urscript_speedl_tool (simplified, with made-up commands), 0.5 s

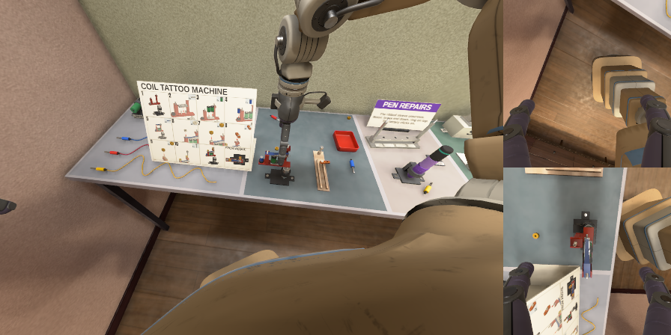R 85 336 341, 0 100 0, -12 0 -99, 126, tips 0 -75 146, 0 74 147. L -376 190 54, 0 100 0, 92 0 38, 126, tips 0 75 146, 0 -74 147. Base. Camera 1356, 0 81 59, 100 0 0

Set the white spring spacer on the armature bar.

right: speedl(in_tool([0.000, 0.000, -0.001, 0.00, -0.01, 0.00]), a=5)
right: rq_move(0)
right: set_thumb([0.000, 0.000, 0.000])
right: set_index([0.000, 0.000, 0.000])
left: speedl(in_tool([0.001, 0.000, 0.000, 0.00, 0.00, 0.00]), a=5)
left: rq_move(0)
left: set_thumb([0.000, 0.000, 0.000])
left: set_index([0.000, 0.000, 0.000])
set_base([-0.017, -0.101, -0.128])
